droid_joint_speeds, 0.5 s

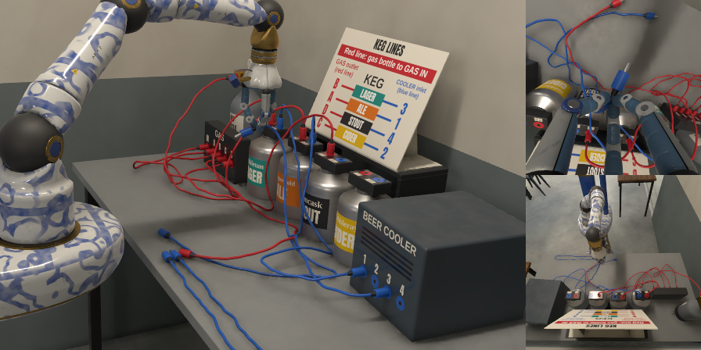R joints -40 45 -48 65 35 82 -81, 600 167 1058, 1 5 -100, 19 98 5, 2, tips 0 -14 147, 4 4 147, -7 4 146. Torso joints 544. Base. Camera -122 -1206 1478, 45 83 -33, 89 -46 6

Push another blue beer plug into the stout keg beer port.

[-0.16, -0.37, -0.01, 0.71, 0.05, -1.53, -0.61, 1.00, 0.000, 0.000, 0.000, 0.000, 0.000, 0.000, 0.000, 0.000, 0.000, 0.000, 0.000, 0.000, 0.000]
